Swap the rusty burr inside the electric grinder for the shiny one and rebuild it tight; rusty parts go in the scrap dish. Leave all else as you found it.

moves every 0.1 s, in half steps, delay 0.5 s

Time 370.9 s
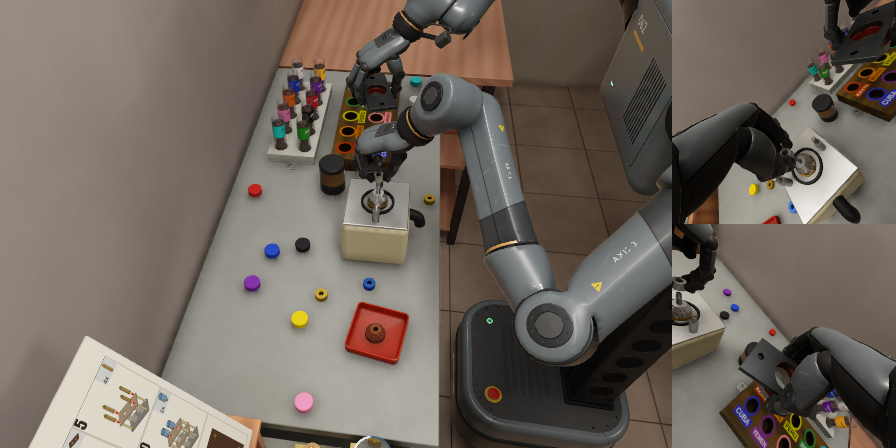C550 R519659468500600500401500484052t517509624i526578625m506577625r486543557e613599529 L515662412500600500592500461010t517468624i525441624m506441625r486457556e564645322

hold
hold
L500500500
hold
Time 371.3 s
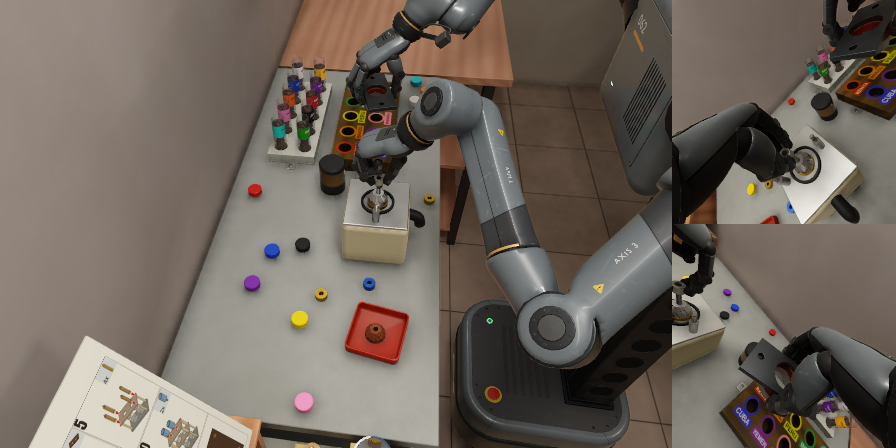C550 R519659468500600500401500484052t517509624i526578625m506577625r486543557e613599529 L515665412500600500592500461010t517468624i525441624m506441625r486457556e565646321

L502502499
L503508500
Rt501521497i500489498 L500518500
L500520500
L500518500
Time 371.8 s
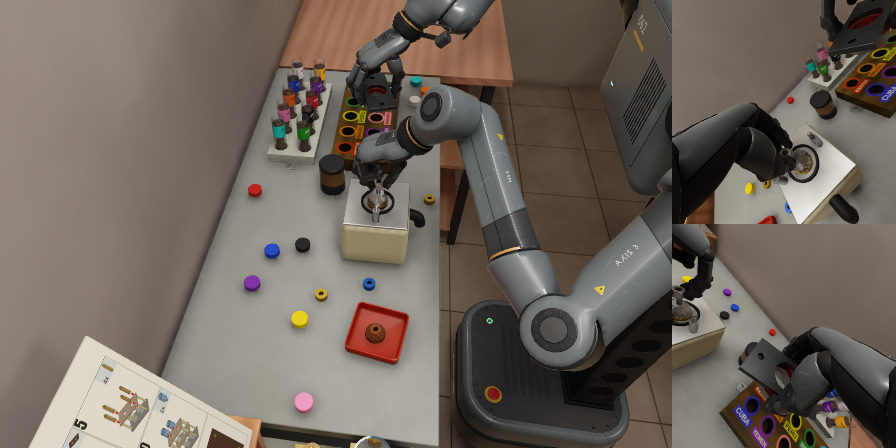C550 R519659468500600500401500484052t517509624i526578625m506577625r486543557e613599529 L515667412500600500592500461010t517468624i525441624m506441625r486457556e566647321

hold
L502504499
hold
hold
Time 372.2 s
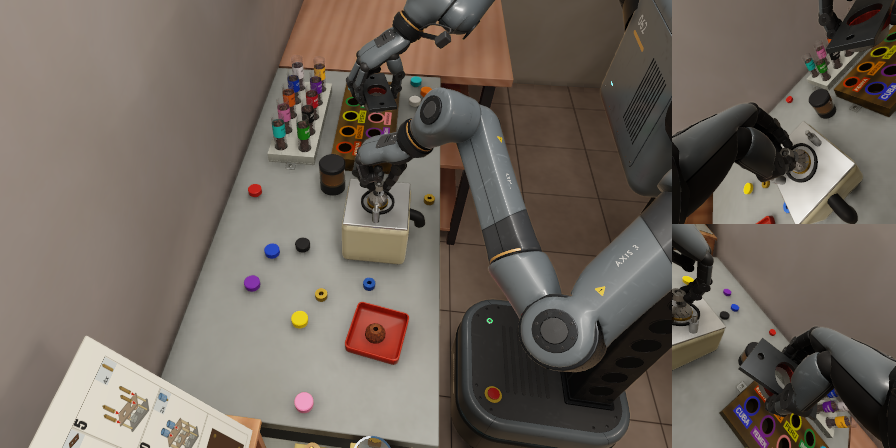C550 R519659468500600500401500484052t517509624i526578625m506577625r486543557e613599529 L515669412500600500592500461010t517468624i525441624m506441625r486457556e566647321

Lt501491497i500503499m500507497
Lt500497499i500501500m500502499
Lt500501500i500499500m500499500
Lt500501500i500499500m500498500
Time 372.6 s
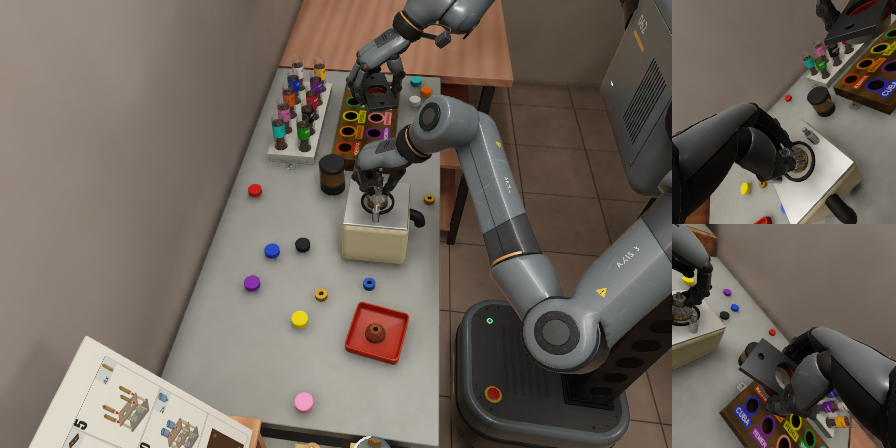C550 R519658468500600500401500484052t517509623i526578624m506577625r486543557e613599529 L515671412500600500592500461010t517468624i525441624m506442624r486457556e567648320

Lt500502500i500498500m500498500
Lt500502500i500497500m500498500
Lt500505500i501494500m500493500r500501502
Lm500493500r500501505
Lt500503500i500496500r500501505
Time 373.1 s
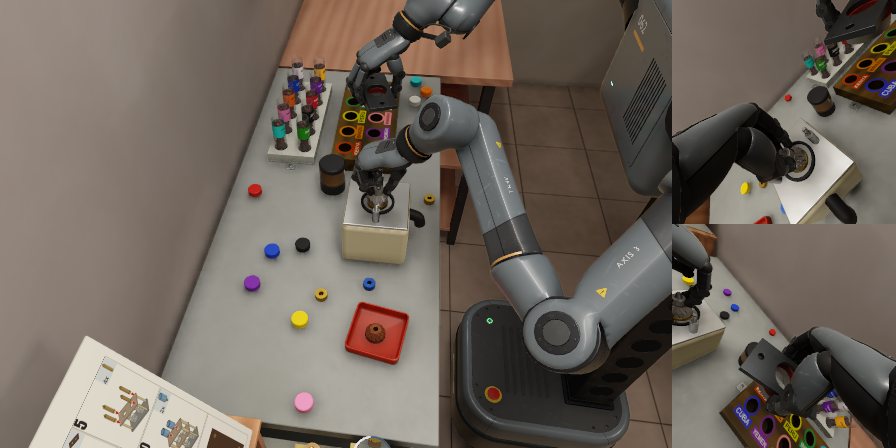C550 R519659468500600500401500484052t517509623i526578624m506577625r486543557e613599529 L515671412500600500592500461013t517469624i525440624m506440625r486457556e567648320

Lr500501505
L500496500r500501505
L500482500i500499500r500501504
R500498497 L500466497r500501503e487486500
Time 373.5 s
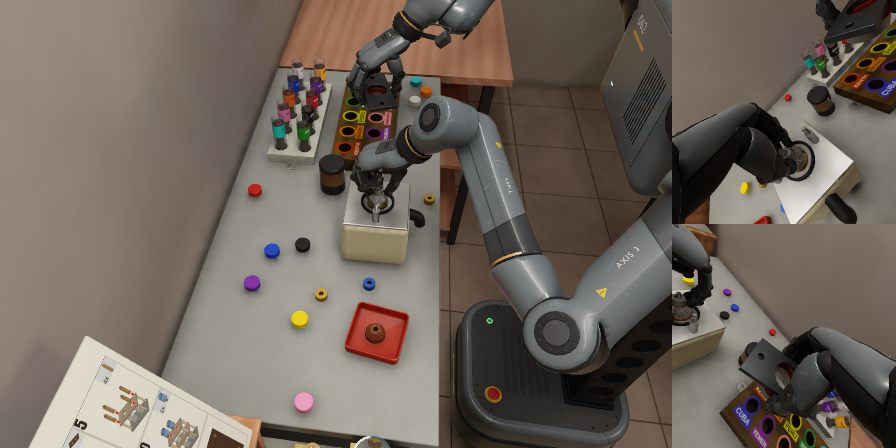C550 R519659468500600500401500484052t517509623i526578624m506577625r486543557e613599529 L515671412500600500592500461020t517473624i525435624m506436624r486458557e567648320

R499498483500504500500 L496458482e490480487
R499498463500506500500 L489458463500502500500
R497500431500510500500 L478474433500506500500r500500501
R496500407500514500500 L471490411502508499500
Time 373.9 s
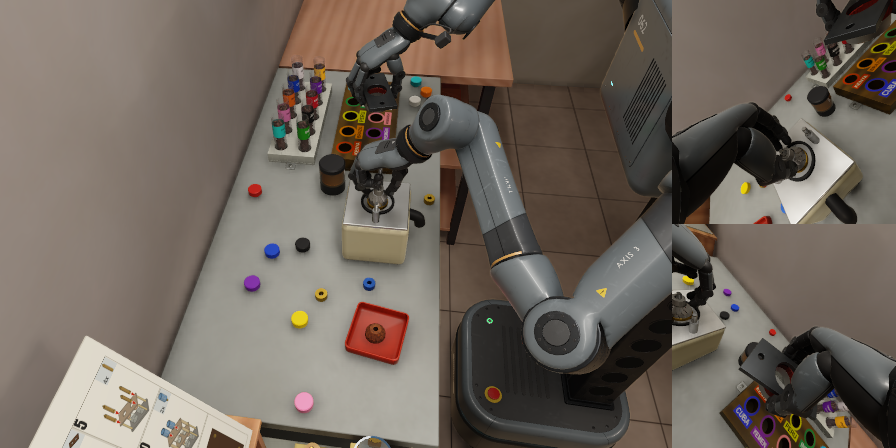C550 R519659468500600500401500484052t517509623i526578624m506577625r486543557e613599529 L515671412500600500592500461026t517475624i525433624m506432625r487459564e567648320

R496500391500516500500e416540457 L468500401502508499500
R495500387500516500500 L467504399500508500500
R495502390500516500500 L468506401500508500500
R496502391500518500500 L469504402500508500500
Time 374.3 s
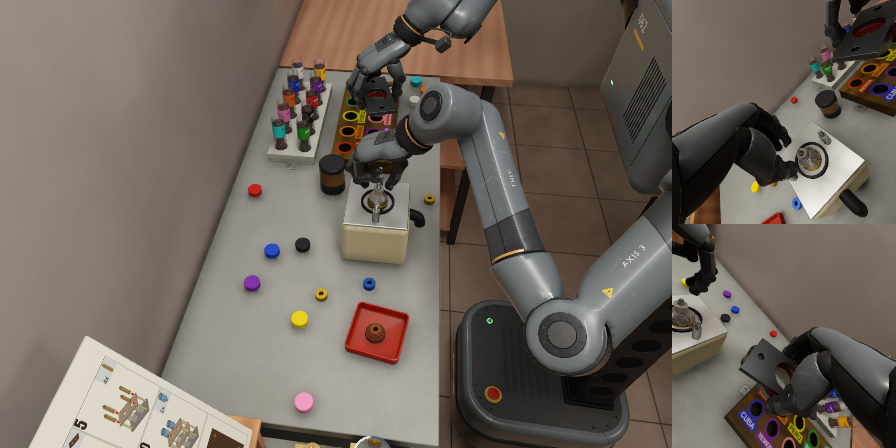C550 R518659462500600500401500488052t516509623i526578624m506577625r486543557e611601528 L514662407500600500592500460026t517475624i525432624m506432625r487460566e566644318

R497500396500518500500 L470504407500508500500
R497500401500514500500e432514419 L471504414500506500500
R498500423500510500500 L478504433500504500500
R499498450500508500500 L487502457
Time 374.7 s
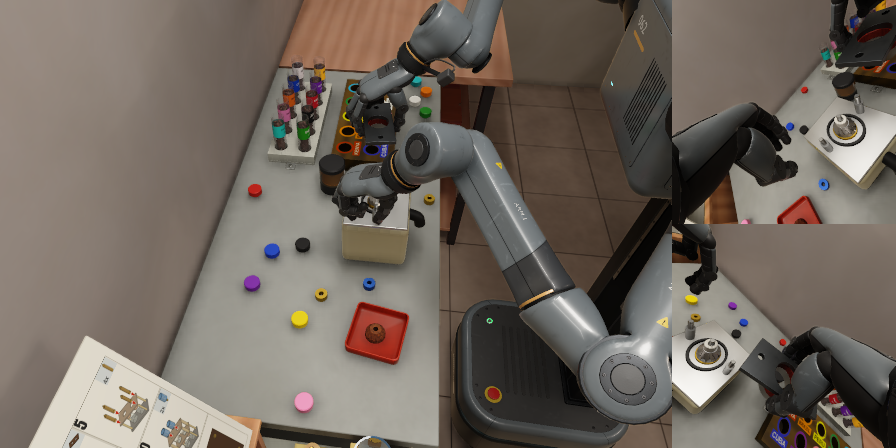C550 R517659439500600500400500499052t516509623i526578624m506577625r486543557e593610520 L507662385500600500589500454026t517475624i525432624m506432625r487460567e575639303

R501498479 L495500481
hold
R501500502498500501500
hold
